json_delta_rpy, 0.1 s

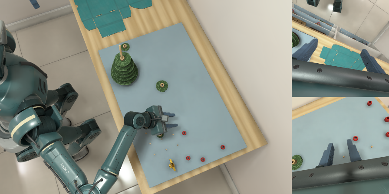R 498 -466 88, 70 -30 -64, -40 -92 0, 34. L 287 209 345, 0 0 -100, 0 100 0, 110. Base. Camera 259 -613 1116, 19 27 -94, 82 -58 0

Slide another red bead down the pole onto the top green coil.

{"right": {"position": {"x": 5.7, "y": -18.6, "z": -8.4}}}
